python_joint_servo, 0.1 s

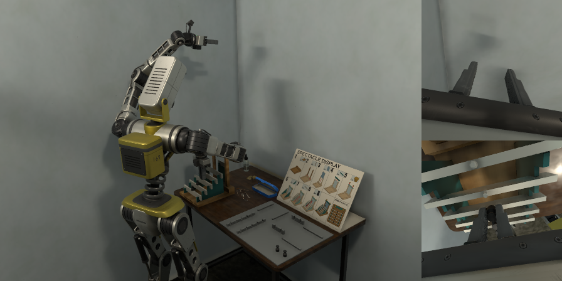R joints 62 11 -84 88 63 -89 98, 399 18 121, 0 0 -100, -38 -92 0, 15. L joints 135 12 -74 61 -105 64 37, 539 -8 848, 90 -39 -17, -39 -92 0, 48. Torso joints 456. Base. Camera -1162 -1115 1018, 78 53 -33, 55 -84 -6
right.servo_j([1.078, 0.184, -1.463, 1.534, 1.091, -1.560, 1.717])
right.gripper.move(0.015)
left.servo_j([2.364, 0.212, -1.299, 1.057, -1.834, 1.120, 0.647])
left.gripper.move(0.048)
torso.move(0.456)
base.move(0.000, 0.000, 0.000)

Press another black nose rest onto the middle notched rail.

right.servo_j([1.081, 0.183, -1.460, 1.535, 1.095, -1.566, 1.718])
right.gripper.move(0.000)
left.servo_j([2.364, 0.213, -1.299, 1.058, -1.834, 1.120, 0.647])
